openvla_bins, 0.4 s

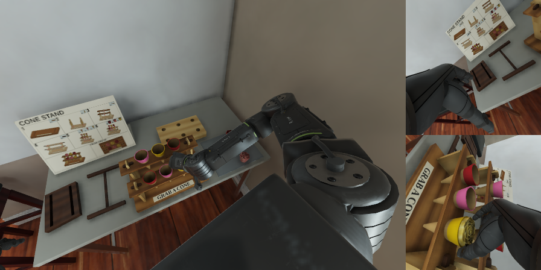R -97 120 676, 4 8 100, -100 -6 4, 41, tips 12 2 104, 13 75 106, 5 36 59, -8 34 53, -18 33 48. L -471 322 397, 0 62 78, 57 65 -51, 81, tips 13 10 103, 18 -89 104, 3 -89 105, -11 -90 102, -24 -88 86. Base. Head -34 52. Camera 774, 0 -62 -78

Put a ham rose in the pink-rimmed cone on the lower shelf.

128 129 127 128 128 128 137 128 128 128 128 128 128 128 128 129 128 128 129 127 128 129 128 128 128 128 128 128 255 128 128 128 128 128 128 128 128 128 128 128 128 128 128 128 128 128 128 128 128
